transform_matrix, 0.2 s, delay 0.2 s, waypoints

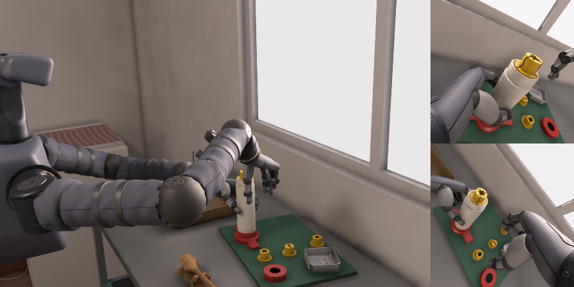R 619 -195 202, 0 0 -100, 92 39 0, 69, tips 15 5 124, 24 88 126, 7 89 126, -10 41 65, -21 39 59. L 639 -87 116, 15 -85 -50, -99 -17 0, 44, tips 16 -15 124, 24 -72 125, 7 -75 125, -10 -43 56, -22 -42 51. Base. Camera 12 -1266 725, 39 87 -29, 90 -43 -5
right matrix: -0.390 0.921 -0.001 0.619 0.921 0.390 -0.003 -0.195 -0.003 -0.002 -1.000 0.202; gripper: 0.069; thumb: 0.015 0.005 0.124; index: 0.024 0.088 0.126; middle: 0.007 0.089 0.126; ring: -0.010 0.041 0.065; little: -0.021 0.039 0.059
left matrix: 0.085 -0.985 0.150 0.639 -0.493 -0.172 -0.853 -0.087 0.866 -0.002 -0.500 0.116; gripper: 0.044; thumb: 0.016 -0.015 0.124; index: 0.024 -0.072 0.125; middle: 0.007 -0.075 0.125; ring: -0.010 -0.043 0.056; little: -0.022 -0.042 0.051
base: 0.000 0.000 0.000

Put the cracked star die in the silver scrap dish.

right matrix: -0.380 0.925 -0.003 0.631 0.925 0.380 -0.006 -0.122 -0.005 -0.005 -1.000 0.259; middle: 0.006 0.089 0.126; ring: -0.010 0.040 0.065
left matrix: 0.083 -0.985 0.153 0.641 -0.494 -0.174 -0.852 -0.085 0.865 -0.005 -0.501 0.113; gripper: 0.029; thumb: 0.021 -0.061 0.107; index: 0.021 -0.050 0.118; middle: 0.005 -0.053 0.118; ring: -0.010 -0.043 0.055
